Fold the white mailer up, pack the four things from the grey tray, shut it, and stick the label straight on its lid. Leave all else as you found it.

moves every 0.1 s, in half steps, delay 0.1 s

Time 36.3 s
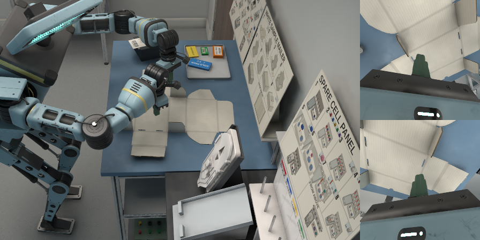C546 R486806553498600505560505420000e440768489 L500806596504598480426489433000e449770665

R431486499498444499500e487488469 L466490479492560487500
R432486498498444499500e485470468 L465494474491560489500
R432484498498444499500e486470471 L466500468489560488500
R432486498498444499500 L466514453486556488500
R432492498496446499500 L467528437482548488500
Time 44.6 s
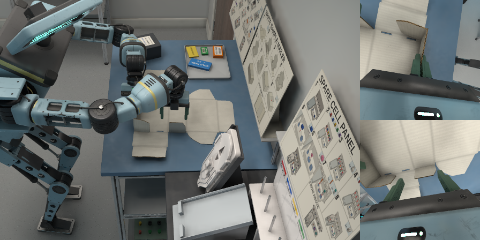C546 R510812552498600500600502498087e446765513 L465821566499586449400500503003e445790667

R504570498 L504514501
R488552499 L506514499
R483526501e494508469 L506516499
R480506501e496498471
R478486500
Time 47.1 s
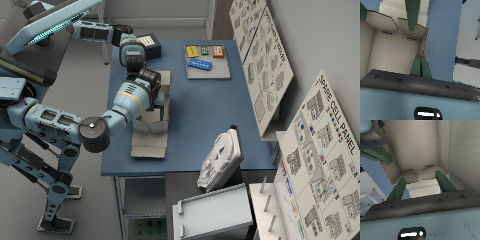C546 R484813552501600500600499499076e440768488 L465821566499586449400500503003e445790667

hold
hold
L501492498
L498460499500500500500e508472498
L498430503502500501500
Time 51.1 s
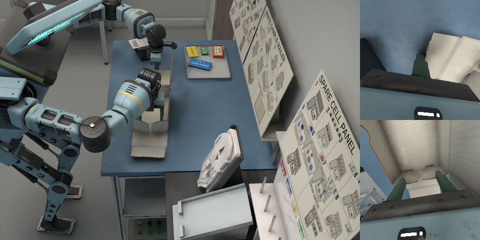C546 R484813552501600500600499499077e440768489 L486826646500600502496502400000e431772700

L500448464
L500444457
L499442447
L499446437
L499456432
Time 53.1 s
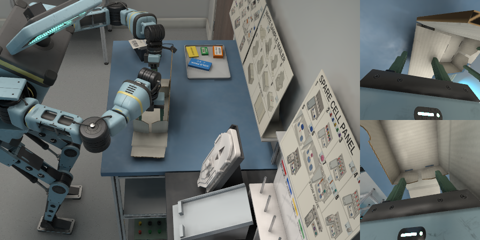C546 R484813552501600500600499499077e440768488 L484812606499593464496464407064e440775687

L504520455513500492500e520494463
L508532484524498482500
L511536505530498477500
L510538514531496475500
L511536517531494475500
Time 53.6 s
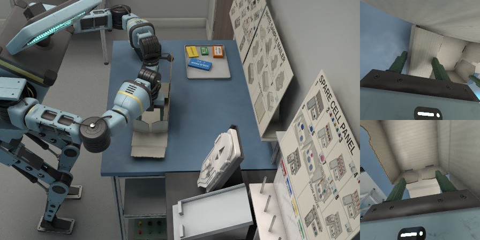C546 R484813552501600500600499499077e440768489 L485819602515598485494485401064e444773680

L509530516529494478500
L507518512518496488500
hold
L503502502503500499500
hold
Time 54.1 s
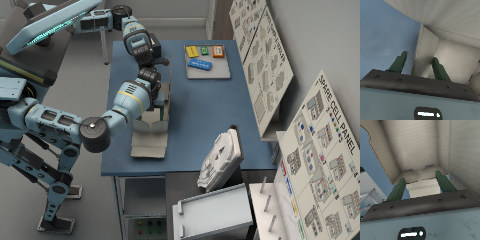C546 R484813552501600500600499499076e440768489 L486823604525597499496500400064e445772677

L502502501500500500460
L506506506499500490460
L510512514499500476460
L510514514499500473465
L510512514501498481500
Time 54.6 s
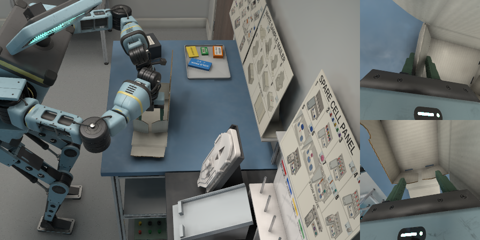C546 R484813552501600500600499499077e440768489 L487824606538593498496500400017e443774681

L508508503499500490500
L508508498
L507514497
L506522499501498498497
L506534499
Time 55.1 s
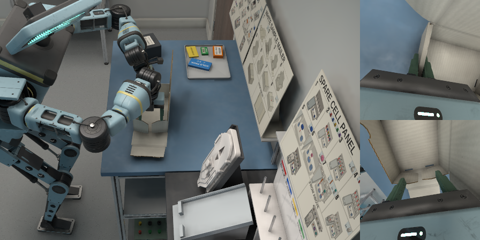C546 R484813552501600500600499498077e440768489 L487825607543590498496500400009e443774682

L507546497e499514497
L505556496
L504558498
L502556497
L501554498
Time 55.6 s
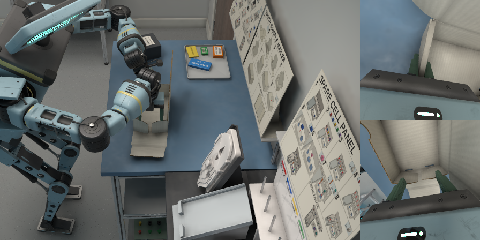C546 R484813552501600500600499499077e440768489 L488828607544590499496501400010e443776682

hold
L502550497
hold
hold
hold
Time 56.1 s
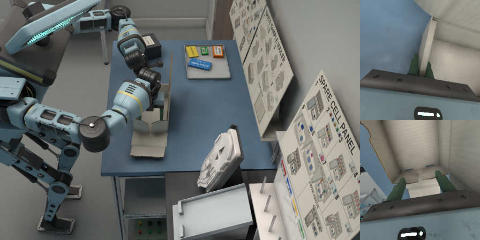C546 R483813552500600500600500499077e440768489 L488829607543590499496501400009e443776681

L502544497
L502528497
L502514497499500502500
L502510497
hold
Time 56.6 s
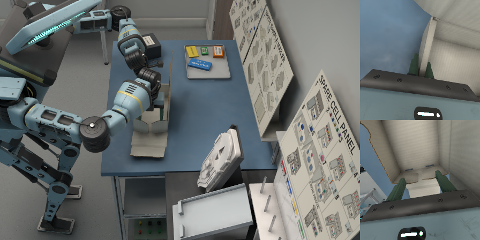C546 R483813552500600500600500499077e440768489 L488829607542591499496501400009e443776682

hold
R502524508499500502460
R501520517499502502460
R497490512502506501460
R491456496502512501460
R491448474502532501475
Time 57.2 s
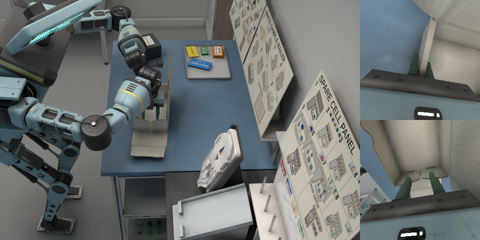C546 R483811554500600500600500495032e440766490 L488829607542591498496500400009e443776682

R493464460500552500500
R496480452500562500500
R496486452500562500500 L501508498
R498492453501560503500e482490466
R499494454501562503500
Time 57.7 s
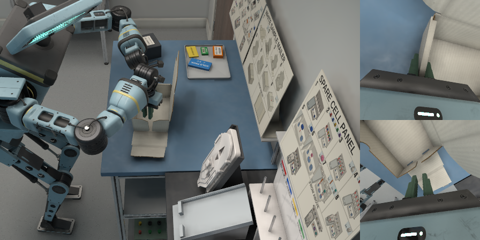C546 R481802543500600500585500448014e436763480 L488829606542591498496500400009e443776682

R501494455500562500500
R500496457497562501500
R502498458499560502500
R503498459500560500500
R504500457498562499500
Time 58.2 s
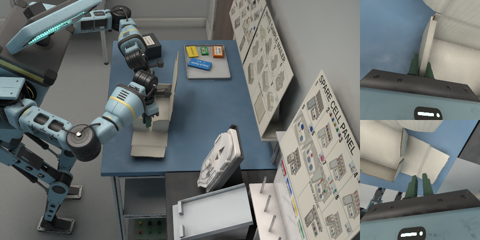C546 R481801531500600500543500410014e431763473 L488829606542591498496500400009e443776682

R503500459497560501500e486492481
R503500466499550502500
R502500475500536500500
R502500487500522500500
R502500494500510500500
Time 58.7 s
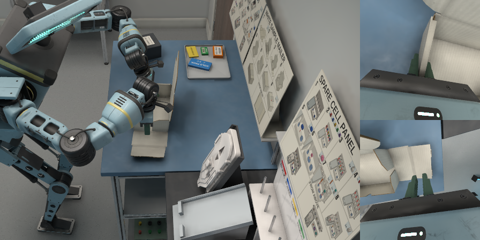C546 R482801522500600498499498400014e429762469 L488829606542591498496500400009e443776682

hold
hold
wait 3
R502504501
hold
hold
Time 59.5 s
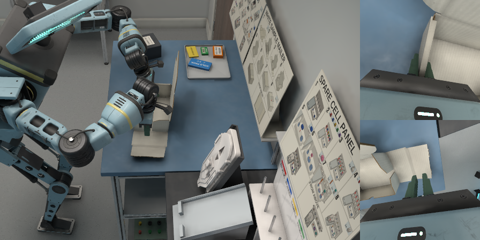C546 R482801521500600498496498400014e429763469 L488829606542591498496500400009e443776682

hold
R499512466500502500486
R496526430
R495544425
R497560443
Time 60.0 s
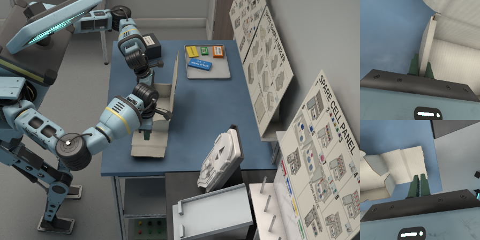C546 R481804512500600499495499400000e423766462 L488829606542591498496500400009e443776682

R498574470
R500582493e489526491
R499582504
R502574508
R502546518
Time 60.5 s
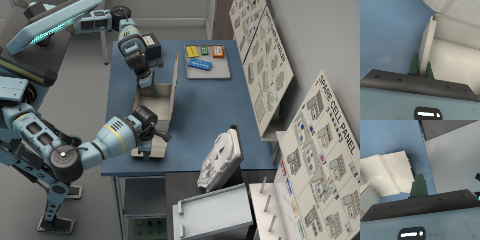C546 R481825507499600498495498400000e421774460 L488829606542591498496500400009e443776682

R502514526
R502482526
R501464527
R502452533
R503448538
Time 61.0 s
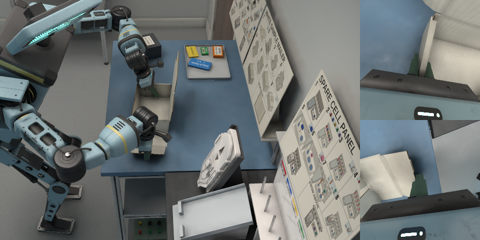C546 R481823512500600498495498400000e424772463 L488829607542591498496500400009e443776682

R503444545
R503444553
R505448561e532470538
R506458567
R506470564
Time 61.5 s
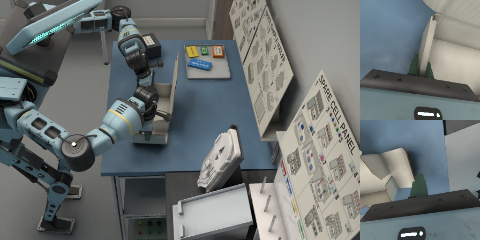C546 R482809526500600498495498400000e431766472 L488829607542591498496500400009e443776682

R504480555
R503490536
R503496517
hold
hold
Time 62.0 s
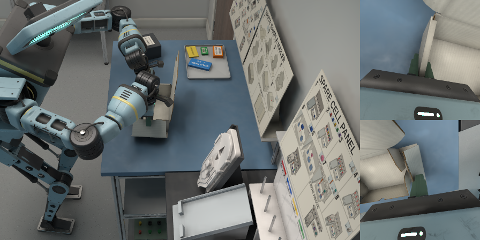C546 R482805536500600498495498400000e435764478 L488829607542591498496500400009e443776682

R502502501
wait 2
R499510490517500499540
R498518484534500499540
R502522508540502498540
R504522548537500498540
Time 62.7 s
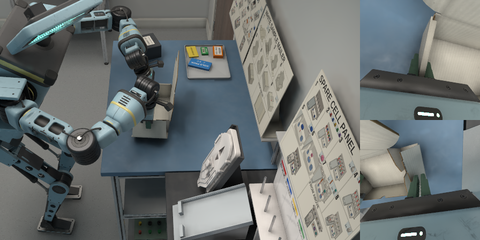C546 R482807535500599514495514401021e430770471 L488829607542591499496500400009e443776682

R504522573532500499536e501528506
R505518575524500499500
R506512574514500500500
R505510568504500498500
R506518545487500491500
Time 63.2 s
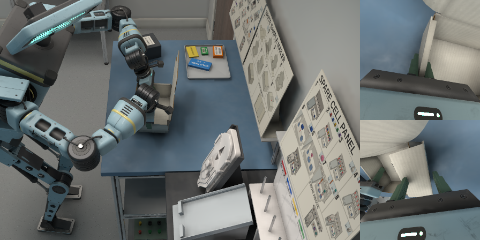C546 R483812553501593536495536407064e434776477 L488829607542591498496500400009e443776682

R509530516472502484500
R509538494467502481500
R507540486467504481500
R505536482467506481500
R504530483469506482500e509486516
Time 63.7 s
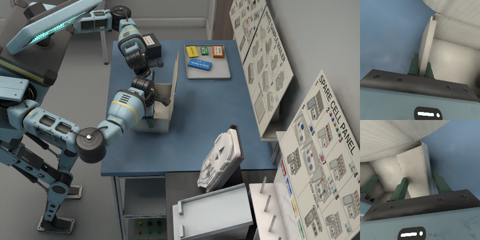C546 R485820555517598511497512401064e437774483 L488829607542591498496500400009e443776682

R503518488479502488500
hold
hold
hold
R506506492498502484460
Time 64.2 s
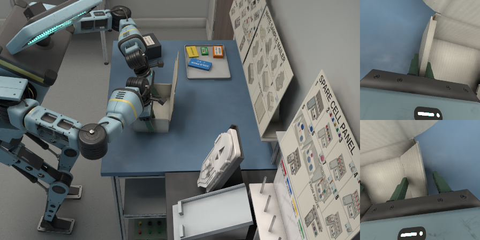C546 R485823554524597499496500400064e438772485 L488829607542591498496500400009e443776682

R508512484498502470460
R507512486499500473460
R507508490498500484462
hold
R502504497
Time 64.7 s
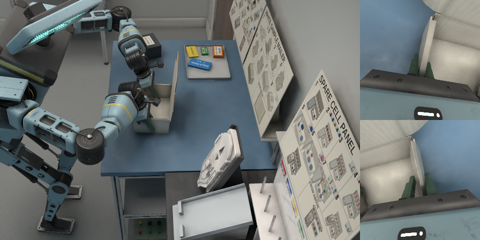C546 R487825551541591498495500400013e435774480 L488829606542591499496500400009e443776681

R501510503
R501520503
R501532503500500500497
R501544503
R501556503
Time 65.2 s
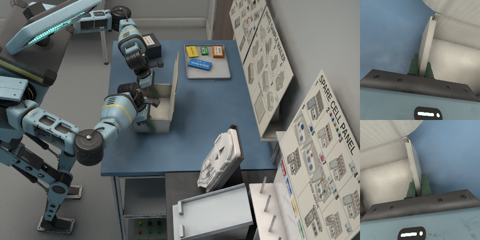C546 R487825551543590498496499400009e435775480 L488829606542591499496500400009e443776681

R498562503
R498554503
hold
R499550502
hold
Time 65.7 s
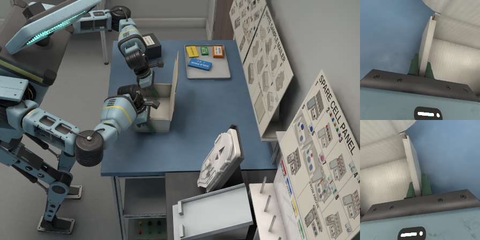C546 R487828551543590497496499400009e435776480 L488829606542591499497500400009e443776681

hold
hold
hold
hold
R501526503e500506500
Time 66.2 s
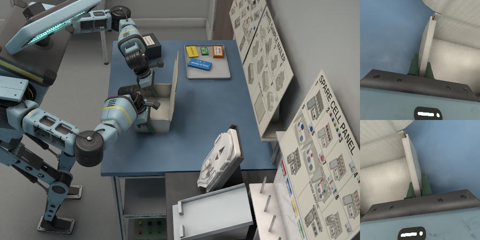C546 R487829551542591498496499400009e435777480 L488829606542591499497500400009e443776681

R499512502e499498497
R501508503
R501506503
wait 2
B501501499
B502505496
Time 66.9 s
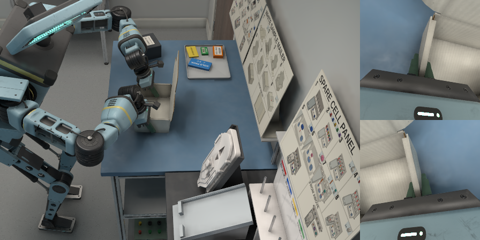C546 R487829551542591498496500400009e436776480 L488829606542591499496500400009e443776681

B504511492
B507516488
B509521484
B511525480
B512529477
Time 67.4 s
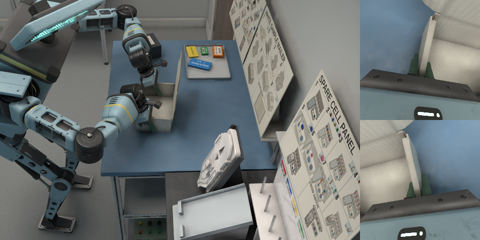C546 R489829553541591496491499400009e435776485 L493829608542591497491500400009e452776686

B514532475
B515534474
B516535472
B516536472
B516536472
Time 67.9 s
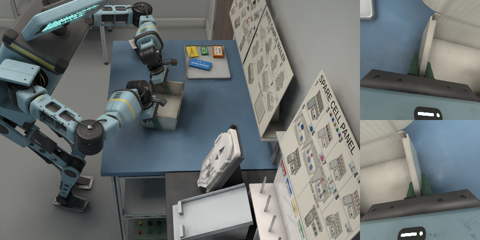C546 R495829557541591491481499402009e434776494 L505829611541591492481500402009e471776692

B515535473
B514532474
B513529476
B512526479
B510522483
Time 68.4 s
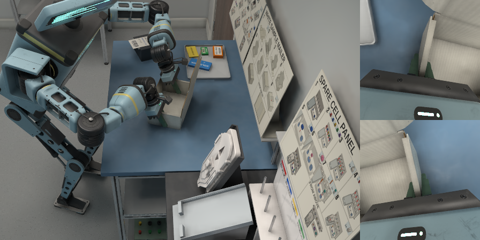C546 R501829559540591488472499404009e434776503 L515829613540591489472500404009e490776696

B507518487
B505513490
B503507494
hold
hold
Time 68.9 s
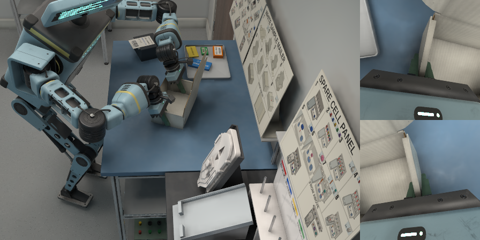C546 R503829561539591486468499405009e434776506 L519829613540591487469500405009e496776698

R501502498500500500500 L501500498500500500500
hold
hold
hold
R500500500 L500500500
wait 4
R500500500500500500525 L500500500500500500540
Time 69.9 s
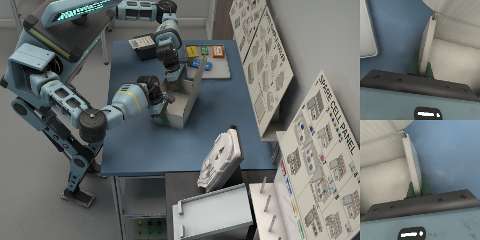C546 R503829560539591486469499405009e434776506 L519829613540591487469500405009e496776698

L500500500500500500540
L500502500500500500540
L500502500500500500539
hold
hold
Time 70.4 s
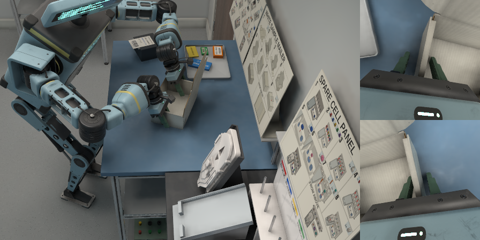C546 R503828560539591486469499405034e434775506 L519828613539591487469500405067e496776698

hold
hold
R501488498503500507500 L502490501502500504500
R503454499508500524500 L503464502508500517500
R504418498512500539500 L505436503511500531500
R502398497515496546500 L503416502512500539500
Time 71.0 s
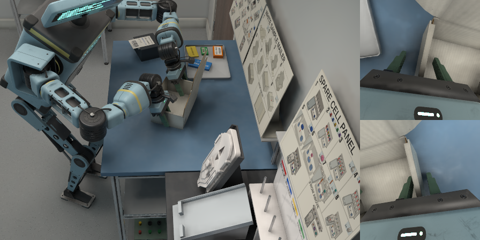C546 R503821560528596490469499405034e437770509 L519823614531595491469501405070e497772696

R496402485514484543500 L505414511514502541500
R487422465508462532500 L513420528512502537500
R480446448503446517500 L523440552510500528500e498466511
R478462442501440506500 L532468574506500513500
R480472443499440502500e471484471 L539492589
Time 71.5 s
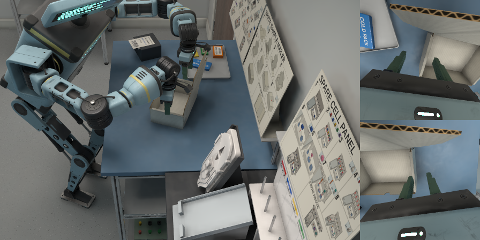C546 R500800552499600500499500400034e436762508 L523804622500600500468500405070e497762695

R483476446499438502500e470482473 L542502595500502500500
R493476450500438500500 L542500595
R504480455502438501500 L540502592
R516482462503438502500 L540500592
R529484471502438504500e512472515 L540504592
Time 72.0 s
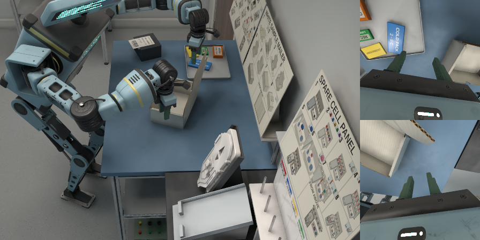C546 R498794538498600501554502416034e432758505 L534803647500600500467500406070e492763713

R542484477502438504500e526468529 L537516582503502499500
R551484481504440505500e540480544 L529540565e484512535
R552488487506444506500 L520554542
R545492489504452505500 L509556518500500500500
R534496492501464503500 L502544504
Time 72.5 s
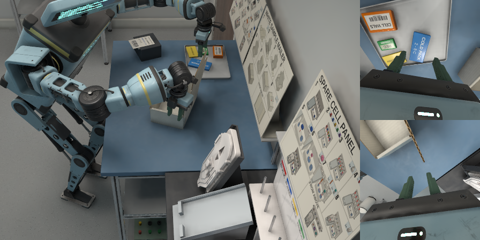C546 R510790533491600504590510457034e442753517 L541812665500600501466500406070e489768721

R519496496500480500500 L500522500
L498508499
R501500498
R501500498500500500500
hold
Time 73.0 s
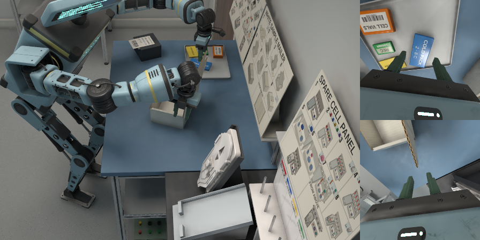C546 R513789532490599503594511469034e444752520 L541817665500600501466501406070e489769721

hold
hold
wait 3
R498500499 L499500502
hold
hold
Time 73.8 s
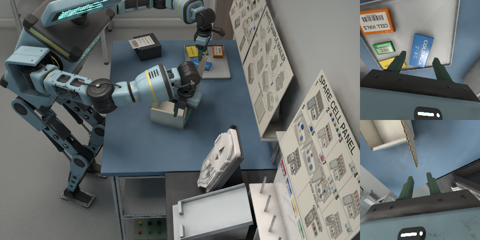C546 R513789532490599503594511469034e444752520 L541817665500600501466500406070e489769721

hold
L491526499500500500505
L484550499500498500500
L487558501
L497552501
L500542500
